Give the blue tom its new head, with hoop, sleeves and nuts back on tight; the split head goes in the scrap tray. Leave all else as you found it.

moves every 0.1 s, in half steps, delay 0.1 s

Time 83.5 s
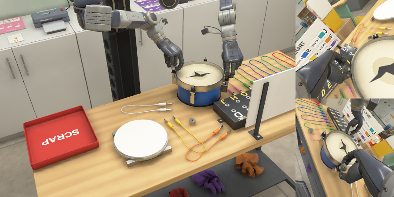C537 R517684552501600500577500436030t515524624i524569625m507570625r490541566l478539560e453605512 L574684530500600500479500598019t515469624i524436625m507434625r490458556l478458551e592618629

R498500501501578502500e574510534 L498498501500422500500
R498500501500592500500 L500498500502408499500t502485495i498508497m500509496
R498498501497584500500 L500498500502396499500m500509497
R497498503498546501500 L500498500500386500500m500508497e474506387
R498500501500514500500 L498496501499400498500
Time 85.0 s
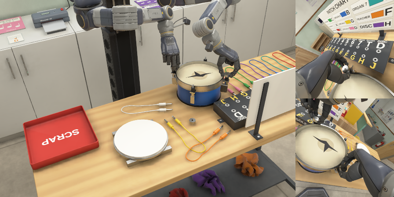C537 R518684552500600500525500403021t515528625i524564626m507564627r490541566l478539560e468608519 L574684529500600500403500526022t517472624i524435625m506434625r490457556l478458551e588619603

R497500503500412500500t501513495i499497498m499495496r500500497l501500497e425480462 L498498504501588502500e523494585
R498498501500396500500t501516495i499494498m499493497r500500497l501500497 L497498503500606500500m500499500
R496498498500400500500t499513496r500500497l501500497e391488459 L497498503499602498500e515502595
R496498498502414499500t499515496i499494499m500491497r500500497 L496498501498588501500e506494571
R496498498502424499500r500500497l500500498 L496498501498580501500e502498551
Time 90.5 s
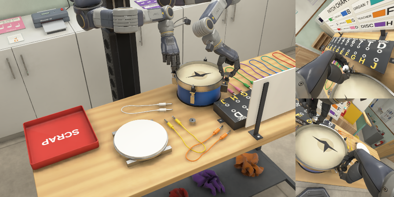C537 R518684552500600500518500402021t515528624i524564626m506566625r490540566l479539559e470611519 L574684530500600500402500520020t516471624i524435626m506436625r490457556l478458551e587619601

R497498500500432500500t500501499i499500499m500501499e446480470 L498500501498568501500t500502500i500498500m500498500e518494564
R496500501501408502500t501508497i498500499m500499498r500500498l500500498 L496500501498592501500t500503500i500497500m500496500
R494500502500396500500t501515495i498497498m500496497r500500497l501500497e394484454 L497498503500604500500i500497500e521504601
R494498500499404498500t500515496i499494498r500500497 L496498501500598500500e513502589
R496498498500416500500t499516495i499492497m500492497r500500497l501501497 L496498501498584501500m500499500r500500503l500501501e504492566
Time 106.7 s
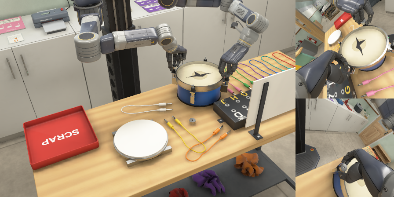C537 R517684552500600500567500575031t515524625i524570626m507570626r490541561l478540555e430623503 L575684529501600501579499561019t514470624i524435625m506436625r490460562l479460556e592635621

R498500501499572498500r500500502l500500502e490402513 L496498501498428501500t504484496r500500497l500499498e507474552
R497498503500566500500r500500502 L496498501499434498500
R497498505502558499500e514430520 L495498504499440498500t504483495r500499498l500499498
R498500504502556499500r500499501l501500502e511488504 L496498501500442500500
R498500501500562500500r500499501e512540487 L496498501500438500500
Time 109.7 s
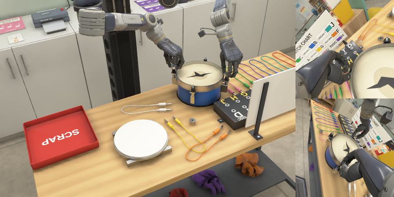C537 R517684552499600500598501479018t517531624i523563625m506565625r491540561l479540555e436606507 L574684530501600501481499598029t515475625i524431625m506431625r490460560l478460554e592619630

R497500497502436499500r499501497l500500498 L500498500500564500500r500500502
R499498496502440499500 L500500503500562500500r500500502l501501503
R499498496502442499500e473548484 L497500503500560500500r500500502l500500502
R500498497500440500500r500501499l500501499e478588474 L496498501500560500500r500500502
R499498496500436500500 L497498500499564498500r500500502
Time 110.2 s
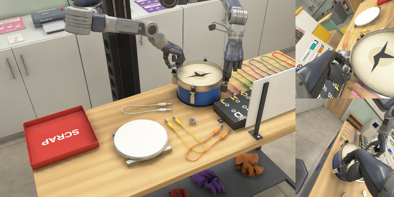C537 R517684552500600500593500536018t517531624i523563625m506565625r490541557l479540552e428612504 L574683530500600500538500593030t515475625i524430625m506431625r490460564l479461559e593632629

R500498497500434500500 L499500498499568498500e496528453
R500498497501422502500t497514495r500501499l500501499 L500502500502580499500
R500496497501406502500e556566504 L498500501502594499500e488502410
R500496497501394502500 L498500501502604499500
R502494499500388500500e598526519 L500498500502612499500e466476381
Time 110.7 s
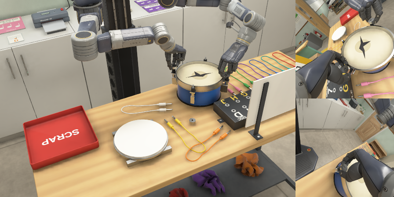C537 R517684552500600499543501590018t517531624i523563625m506565625r490542556l478542551e438631503 L574684530500600500591500541030t515476625i524430625m506431625r490460566l478461560e590635610

R503494500500386500500e610506530 L498498501500614500500
R503492500501386502500 L500498500499614498500
R501492502501414502500e585494535 L498498501502584499500
R500492503500460500500e538488517 L497496503502538499500
L498498504500510497500
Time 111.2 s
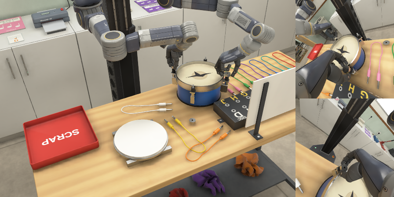C537 R517683551500600500456500590018t515531624i524563625m506566625r490542556l478542551e460631510 L574683529499600500589501454030t515476625i524430625m506431625r490460566l478461560e580631587

hold
Lt500499500
R500490503 L498500501502496499500t500490500i500509500m500509500
R501478504 L500500503502492499500t500488500i500512500m500512500
R497474503501506502500 L498498504500476500500t500495500i499509500m500508500
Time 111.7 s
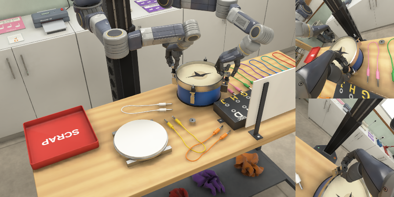C537 R517682551501600500454501589018t515531624i523563625m506566625r490542556l478542551e460630510 L575684529500600500589500454021t515471625i524435626m506435626r490460566l478461560e580631587

R489478499501516502500 L498500504499452498500t501495498i499499499m500500498l500500499e525504542
R475492492500528500500t500508498i500497499m500493498r499501499 L500502503499422498500t502488496i498501498m500502497r500500497l500500497
R462510483500540500500e430506471 L500500503499396498500t504482493i498504497m499505496l501500497e545518601
R451528479500554500500r500501500e404514471 L497498503498384501500t504484495i499506498m499507497r500500497e542514619
R445544479500564500500t501510497e386526474 L495498504498380501500t503484496i499510498m500510497r500500497l501499498
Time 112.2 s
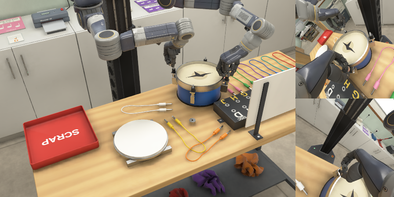C537 R512680548500600500478500598019t513530624i524562625m506566626r490543555l478542551e444631505 L575684530502600501598498518019t515469624i524434625m506434625r490460563l479461557e590633609

R449554481500566500500e383532484 L494496502498382501500t502485496l501499498
R457556481502564499500t501511497i499497499m500493497e395528495 L496496501497388500500r500500497l500500498
R467554486502558499500t501513497i499496499m500492497 L496498501497400500500t503484495r500500497l500500498e504442566
R477548491500548500500t502514496i499495499m500491496 L497498503497414500500
R482542494500542500500 L497498503497424500500r500499498l500499498
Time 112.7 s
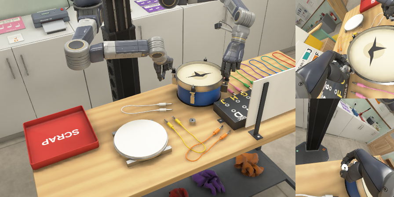C537 R501695544500600500536500593018t514531624i524562625m506566625r490543556l478542551e418637503 L574684530501600501536499593019t514469624i525435626m506435625r490460559l479460554e593623630

R486540496500538500500t501513497 L496496501500430500500e493442498
R489538496500536500500t501511497i499496499m500492498 L496496501500434500500e498484491
R490536498500534500500 L496496501500430500500r499499499l500499499e503518482
R492536499499532498500t501511497m499493498 L497496500500424500500
R494534500499530498500 L497496500499418498500
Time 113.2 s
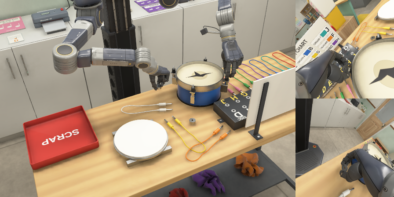C537 R498706542500600500566500575019t515530624i523562625m507566626r490543556l478542551e408641506 L574683530500600501471499596019t515469624i525435626m506435625r490459557l478458552e592617627

R497528500500524500500 L497496500499406498500r500499499
R497524500500516500500 L497496500500396500500e486496404
R497520500 L499496498500392500500
R497514503 L499494498500402497500e472502400
R498506501 L497496503502440499500
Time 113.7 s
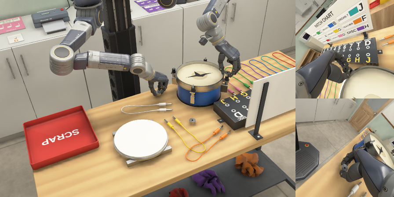C537 R497713542500600500577500564019t515530624i523562625m506566626r490543556l478542551e406643507 L574683529500600499407500536019t515469624i525436626m506435625r490458556l478458551e588617604

hold
Rt501512497m500492497
Rt501511497m500493497
R498500501500502500500t501508498i500497499m500495498 L498496501
R498500501500504500500t500502500i500499500m500499500e502494499 L497482500500502500500
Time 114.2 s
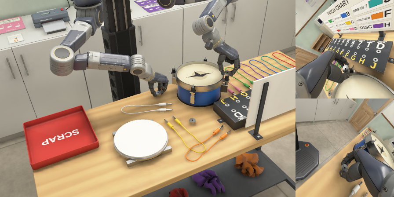C537 R497714542500600500577500564018t515530624i523562625m506565625r490543556l478542551e406644507 L574682530500600500402500520019t516469624i525436626m506435625r490458556l478458551e587617601

R498500501500504500500t500499500i500501500m500501500e500490497 L496470495500508500500
R500498503500504500500t500498500i500503500m500502500e502496499 L483470480500522500500
R500492503500506500500t500497500i500504500m500504500 L466478461500540500500
R498476501500506500500t500496500i500506500m500504500 L452490438500558500500
R500456500500510500500t500494500i500507500m500505500r500499502l500499501 L443502425500570500500e489510472
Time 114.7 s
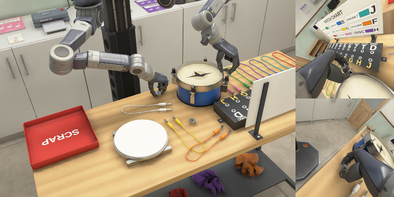C537 R497712542500600500580500560025t515527624i524566625m506569626r490543556l478542551e405641506 L569677523500600500409500541019t516469624i525436626m506435625r490458556l478458551e586615599

R505432496500528500500m500503500r500498506l501498505 L441516422500574500500e491514474
R513414491500546500500r500499504l500499504 L440528425500574500500e491530471
R526408481500556500500r500497504l501499505 L444540429498574501500e491542471
R541410470500560500500r500498504l501499504 L448552434498574501500e491548474
R557424459500562500500 L455566441498576501500e492558478
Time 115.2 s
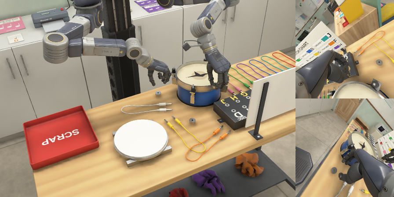C537 R502692538500600500596500528035t515522624i524572625m506573626r490540562l479540557e406622505 L554684502500600501456499590019t516469624i525435626m506435625r490458556l478458551e583623592

R569438449500562500500l500500502 L463576450497574500500e489560478
R574454445502560499500r500501501l500500501 L474582464498570501500e487568482
R572466446502558499500r500501501 L482582476498566501500e485574486
R574478442499558498500r500501501 L490572488498554501500e485568492
R577488439499560498500 L493562498498544501500e485562495
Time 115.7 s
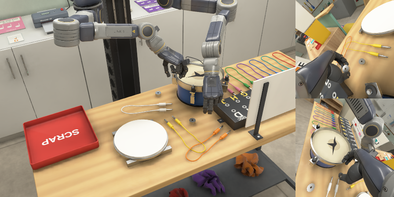C537 R521678523500600501596500472036t515521624i524572625m506573626r490540565l479539559e424612504 L546705491501600501520499598019t516469624i525436626m506435625r490458556l478458551e580640587

R568496447500552500500r500500501 L497544500497528500500e487544498
R551500461500538500500 L498530501
R527502479499522498500 L497514503
hold
hold
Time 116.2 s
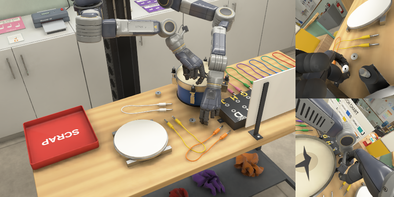C537 R535678512500600500580500440036t515521624i524572625m506573626r490540566l479539559e438612505 L546714490501600500536500593019t516469624i525436626m506435625r490458556l478458551e578646587

hold
hold
hold
L498500501500502500500t500490497i499505498m500505498
L498500501500504500500t500498500i500501500m500501500
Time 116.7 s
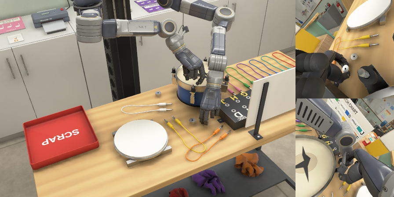C537 R535678512501600500580500440036t515521624i524572625m506573626r490540566l479539559e438612505 L546714490501600500536500593019t516470624i525435626m506435625r490458556l478458551e578646587

L498498501500506500500t500501500i500499500m500499500
L500492503500506500500t500502500i500497500m500497500
L498474504500506500500t500503500i500496500m500496500
L498452504500510500500t500506500i500494500m500494500r500501501l500501501
R498498501 L499424508500528500500t500506500i499495500r500503503l500500503
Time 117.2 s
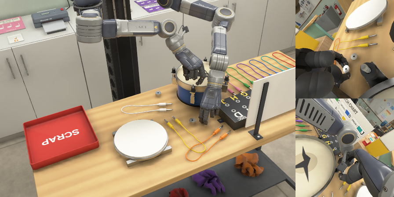C537 R535678512501600500580500441036t515521624i524572625m506573626r490540566l479539559e438612505 L546710490500600500541500591027t515473625i525431626m506431626r490458556l478458551e578645588

L501402520500548500500r500501506l501502505e507466499
L505394540500558500500r500501505l500501503
L507398560500562500500l501502503
L509414582503564500500r500500502l501501503
L512430597503564500500r500500502e519478528
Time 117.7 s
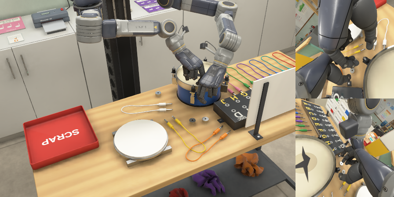C537 R535678512501600500580500441036t515521624i524572625m506572626r490540566l479539559e438612505 L547685500501600499578500562036t515478625i524427626m506428626r490460563l479461557e582637591

L513448613501566502500r500500502l500500502e524482540
R490506467501510504500 L509458630498570501500r500500502
R498498501500500500500t500501500m498502500e500502500 L498498501500500500500i501501500l500500501e497500497
R493504480505508503500m496503500r499501501 L492506472494486500500i502501500
Rm495504500 Li503503500
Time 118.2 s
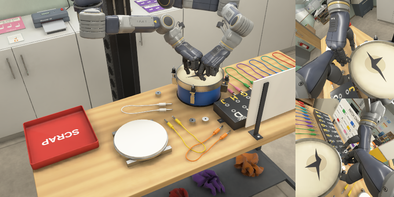C537 R537676521506599489586490450033t515522624i524572625m510569625r491539565l479539559e441609506 L551676516500599510593496536037t515478625i521425626m506428626r490460566l479461559e582633590

Rm496504501r499501501 Li503503500
R499500498514504501500m499500500 Li501501500
Rt500503500i500498500m500499500 Lt500497500m500503500
Rt500502500i500500501m501500500 L502500499494502500500t500496499i500503499m500502499
Rt500506499i500497500m500497500r500501499l500500499 L509498489494500500500t500498500i500501500m500502500
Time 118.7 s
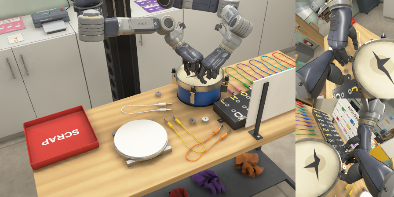C537 R537676521505600495585494448033t515524624i524571625m506572625r490540566l479539559e440611506 L551677512500600505592498540033t515477625i523427626m506429625r490460566l479461559e583634592

Rt500502500i500497500m500495500r501500500l501500500 L523496480493500501500t500496499i500503499m500502499e495494491
R496500501t500505499i500496499m500497499 L537494476492502499500t500490498i500506499m500505499r500499498l500500498
Rt500499500i500499500m500499500r500500501l500500501 L553496494494504500500t500499500i500501500m500501500r500500501l501500500
Rm500499500 L567500519497504500500t500495499i500502500m500503500r500500499l500500499
L571504555499510498500t500505501i500500501m500499501r500500501l500500501
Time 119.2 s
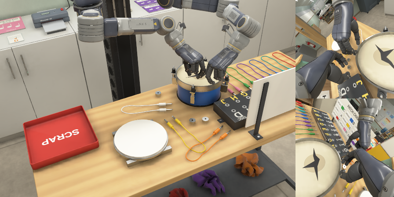C537 R536676520504600497585495447026t515527624i524568625m506569625r490540566l479539560e440611506 L561676509500600500592500538023t515471623i523431625m506433625r490460565l479461559e583634592

L564504590499518498500e530506559
L545506617500530500500e532504580
L521508632500540500500
R495500494501502502500 L494508634499550498500
R493504482505506503500e498498501 L473506631499560498500e511514575
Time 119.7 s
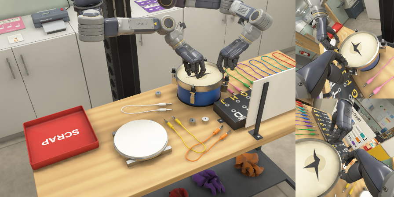C537 R536676520504600497585495447027t515526624i524568625m506568625r490540566l478539560e439611506 L574678537501600498599500513027t515474624i523432626m506432625r490460566l478461559e591637614

R492504475505510503500 L454506624500572497500e510490557
R491504474505510503500 L439504616500582497500e508454540
R490504477507508505500 L438504593500576500500e507430523
R492502478507508505500 L447502567500562500500e500422503
R494502487504506502500 L466502537502540499500e498448491
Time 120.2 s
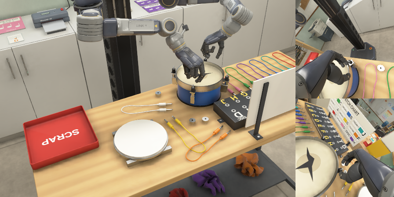C537 R535677514500600502580502441027t515526624i524568625m506568625r490540566l478539560e439611505 L561680566500600495586497449027t515474624i523432626m506432625r490460566l478461559e593625626

R496500495 L485500513e498480489
L496498501501502502500
hold
R498500501 L497500500
R498516501496500498500 L492508499503498500500
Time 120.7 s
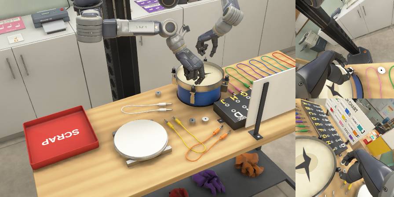C537 R535678513500600504579503439027t515526624i524568625m506568625r490540566l478539560e438612505 L559680569500600496579498439027t515474624i523432626m506432625r490460566l478461559e593623625

R497536500493498498500 L489520499508496501500
R497542500494498500500 L490530498
R497538500 L496532498
R498522501 L498520501
L497506503
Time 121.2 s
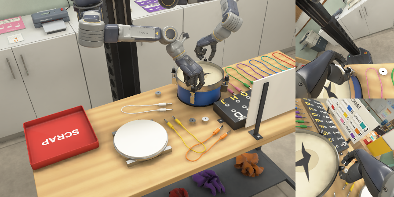C537 R535687512500600500580500440027t515526624i524568625m506568625r490540566l478539560e440617505 L558687569499600500580500440027t515474624i523432626m506432625r490460566l478461559e593627623

hold
hold
R498500501
hold
hold
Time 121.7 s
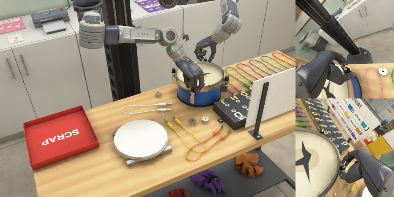C537 R535687512500600500580500440027t515526624i524568625m506568625r490540566l478539560e440617505 L557687569499600500580500440027t515474624i523432626m506432625r490460566l478461559e593627623

L497496500
hold
L497498500
R497498500
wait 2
Le502514496
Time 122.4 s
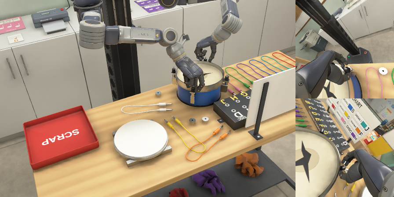C537 R535687512500600500580500440027t515526624i524568625m506568625r490540566l478539560e440617505 L557687568499600500580500440027t515474624i523432626m506432625r490460566l478461559e593627622

Re500500500 Le499534498
Rt500503500i500495500m500497500 Lt500496500i500505500m500504500e499540498
Rt500511500i500488500m500489500 L498500501t500489500i500511500m500511500
R497502503t500503500i500498500m500499500r500500499l500500499 Lt500496499i500503499m500502499e500494497
Ri500497499m500499500 L497502503t500499500i500504499m500503499e500480494
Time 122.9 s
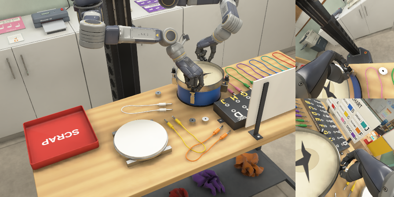C537 R535687512500600500580500440013t515533624i524561626m506561625r490540566l478539560e440617505 L558687568499600500580500440013t515467624i523439626m506439625r490460566l478461559e593632623

R497502500t500503500i500496499m500496500l501500500 L496502501t500497500i500504500m500504500e500478494
Rt500503500i500495500m500496500 Lt500498501m500504501e499484493
R498500501t500504500m500495500r500500501 L498500501t500496500m500503500
R497502503t500501500i500501500m500499500 L498502501t500498499i500502499m500501499e499494493
R497500503t501505499i499499499m500498499r500500499l500500499 L498500501t500494498i499504498m500503498r500500498l501500499e499494496
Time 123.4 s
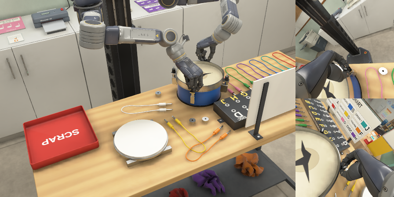C537 R535688512500600500580500440010t515533624i524558625m506559625r490540566l479539560e440617505 L557687569499600500580500440009t515466625i524442626m506442625r490460566l478461559e593628623

R498488501t501509497i499496498m500497498r500500497l500500497e498492501 L497482500t501491497i499505498m500504498r500500497l501500497e502488496
R497476500t501507498i499497499e500482503 L497462500t500493498i499504499m500503499r500500497e497482497
R497466500i499496499m500496499r500500497l501500497 L498452501500496500500i499504499r500500497l501500497e499478498
R497466503t500506498r500500497 L498450501500488500500r500500497e499478508
R496466501500498500500r500500497l501501498 L507442502502458499500i499505498r500500497l500500498e500474537
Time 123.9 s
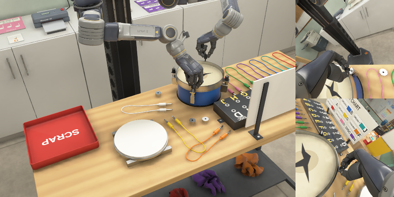C537 R535682512500600500580500440008t515535624i523558625m507558625r490540562l479539556e439613505 L558678568499600500583500444008t515465624i524442626m507442625r490460561l479461556e593623624

R494470500500496500500t500507498r500500497l500500498 L517440504502428499500r500500497l500500498e498470568
R492480494500494500500l500500498 L532456507500416500500e494478582
R484496487500492500500t501508498m499496498r500501497l500500498 L546480508500416500500t501493498m499504499r500499498l500499498e492506586
R476520478500486500500l500501498 L549518508500410500500m499503499e488526590
R471544472500480500500i500496499 L544554505500402500500e478524598
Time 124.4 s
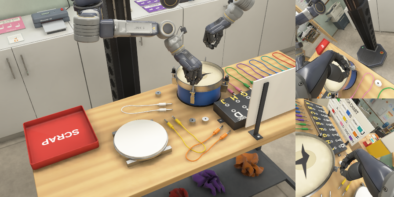C537 R532680509500600500584500446007t515535624i523558625m506558625r490541558l479540552e434612505 L568671570500600500599500517007t515465624i524443625m506443625r490459558l479460553e591621646

R472560471500476500500r499501499l500501499 L532572504500396500500r499499499l500499499e470520597
R474570475499474498500t501509497i499495498l500501499 L521578503500396500500t501492498m500504499e466520587
R477574480499474498500i499494498m500495498r500501499 L514582504499396498500t501491497i499505498m500504498r500499499l500499499e465504572
R481574484500474500500t501510497r500501499 L508580503500398497500t501490497r500499499l500499499e471482552
R488560492500480500500 L503564503500418497500e484464521
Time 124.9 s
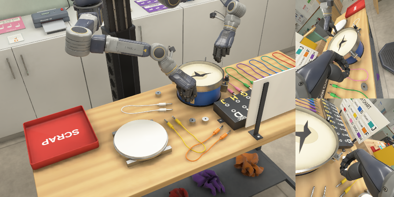C537 R526699503500600500595500468007t515535624i524557625m506557625r490542556l478541551e426625503 L574693571499600501541499591007t516465624i524443625m506443625r490458557l478458551e582623667

R493542495500486500500r500501499 L498546501499440498500r500499499e496454495
R497532497500488500500 L498540501499450498500t500491497e505442472
R496526498500490500500 L498534501499456498500
R497520500499494498500 L497528500500464500500
R496518501499494498500 L493528501501464502500t500492498i499505499e508542501
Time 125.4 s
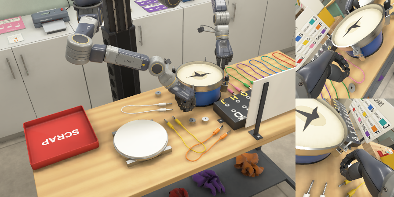C537 R525708502500600500598500478006t515535624i524557625m506557625r490543556l478541551e426631502 L575704571500600501496499600007t515465624i524443625m506443625r490457556l478458551e583610661

R497516503500494500500 L497532503500458500500t500494498i499504499m500502499
R497516503500496500500 L503532503499456498500
R498516501 L503528500499470498500
R497516500 L499524498499486498500t500493498m500503499
R497510500 L499514498
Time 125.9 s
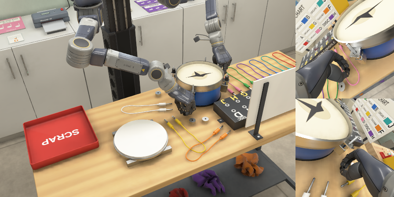C537 R525713502500600499598500481006t515535624i524557625m506557625r490543556l478541551e426635503 L575712571499600500467500594007t515465624i523443625m506442625r490457556l478458551e581634669

hold
L498500501502500499500
Lt500492498
Lt500491497i499505498m500504498
R498500501500498500500t500507498i499496499m500497499 L498502501t500493498i499504499m500503499
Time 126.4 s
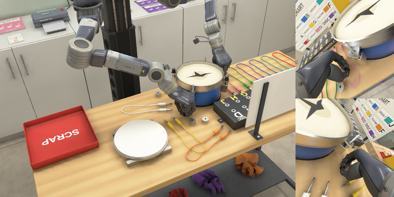C537 R525713502500600499598500481006t515535624i524557625m506557625r490543556l478541551e426635503 L575712570500600500466500594007t515465624i523443625m506443625r490457556l478458551e582635668

R498500501500496500500t500502500i500499500m500499500 L498502501500502500500t500498500i500501500m500501500
R498500501500496500500t500499500i500501500m500501500 L498500501500504500500t500501500i500499500m500499500
R498500501500494500500t500498500i500502500m500502500 L498500501500506500500t500502500i500498500m500498500
R498498501500494500500t500497500i500504500m500503500 L498498501500508500500t500503500i500496500m500496500
R498490501500496500500t500496500i500504500m500504500 L498490501t500504500i500495500m500495500
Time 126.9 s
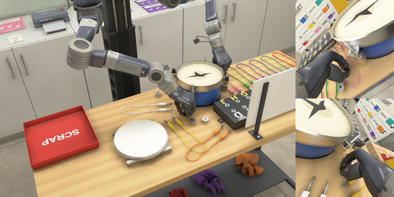C537 R525713502500600499599500486012t514533624i524559625m506559625r490543556l478541551e425635503 L575713570499600500471500596012t515468624i524441625m506440625r490457556l478458551e582633668

R498480501500496500500t500494500i500508500m500508500r500500503l500500503 L498482501500504500500t500506500i500492500m500492500r500500503l500502504
R497466503r500499504l500499503e499478498 L498474501r500501504l500501503
R496452501500498500500r500498507l501498506e496468498 L497470500r500502507l501502505
R495428504500496500500t501498500r500499504e490464498 L497462500500504500500r500501504l501500503
R496404511502492499500i499501500r500501503l500500503 L499452498500508500500m501499500r500499503l500500503
